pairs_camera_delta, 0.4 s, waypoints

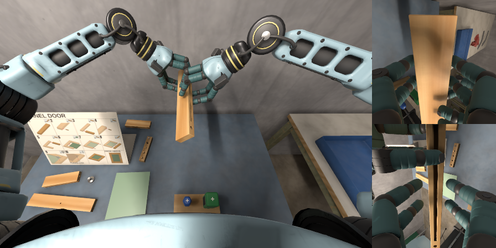R 9 -96 411, -71 40 58, 70 39 59, 33, tips 19 -24 131, 19 25 131, -19 25 131, -19 -25 131. L -8 -151 464, 70 41 58, 71 -40 -58, 42, tips 19 27 130, 19 -31 131, -19 -31 131, -19 27 131. Base. Head 0 55. Camera 723, 0 -57 -82

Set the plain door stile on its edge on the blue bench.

R: position x=-6 y=+3 z=+5 rotation rx=-0.4 ry=+0.7 rz=+0.1 grip=-13 thumb thumb_x=+0 thumb_y=+8 thumb_z=+0 index index_x=+0 index_y=-7 index_z=+0 middle middle_x=+0 middle_y=-7 middle_z=+0 ring ring_x=+0 ring_y=+6 ring_z=+0 | L: position x=+0 y=-1 z=+0 rotation rx=-0.3 ry=-0.1 rz=+0.0 grip=-15 thumb thumb_x=+0 thumb_y=-28 thumb_z=-11 index index_x=+0 index_y=+45 index_z=-21 middle middle_x=+0 middle_y=+45 middle_z=-22 ring ring_x=+0 ring_y=-42 ring_z=-22 | base forward=+0 left=+0 turn_left=+0.0 | head pan=+0.2 tilt=+0.0
